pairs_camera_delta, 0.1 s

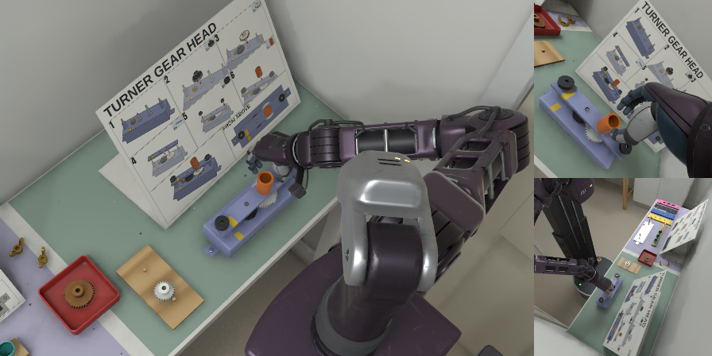R 0 -9 1348, -8 47 88, -83 -52 20, 32, tips 11 17 104, 20 61 105, 4 61 105, -9 36 47, -18 35 43. Base. Camera 1323, 8 -47 -88

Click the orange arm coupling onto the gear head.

position x=+18 y=-11 z=-42 rotation rx=-0.1 ry=+0.0 rz=-0.1 grip=+40 thumb thumb_x=+1 thumb_y=-20 thumb_z=+1 index index_x=+0 index_y=+21 index_z=+0 middle middle_x=+1 middle_y=+20 middle_z=+1 ring ring_x=+0 ring_y=-2 ring_z=+5 little little_x=+0 little_y=-2 little_z=+3 | base forward=+0 left=+0 turn_left=+0.0
